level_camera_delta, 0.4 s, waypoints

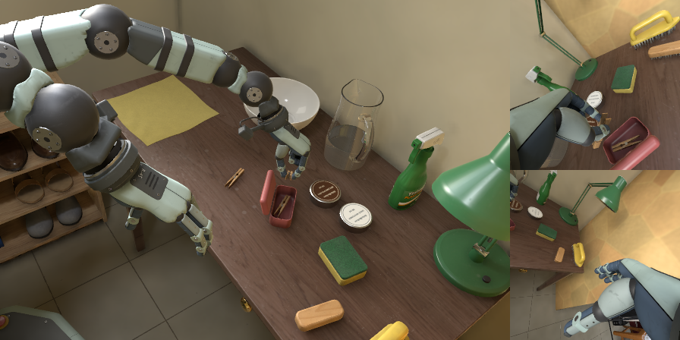R -77 485 368, 0 100 0, 99 0 -15, 81, tips 13 -10 103, 18 89 104, 3 90 105, -11 90 102. L 129 694 692, -2 99 -17, -98 1 21, 3, tips 13 -27 104, 13 -48 105, 6 -38 54, -9 -36 49. Camera 826, 5 70 71, 100 -8 0

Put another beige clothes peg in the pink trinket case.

R500500500500500500500 L503500496499497499497t501494499i501506498m500500499r500501500
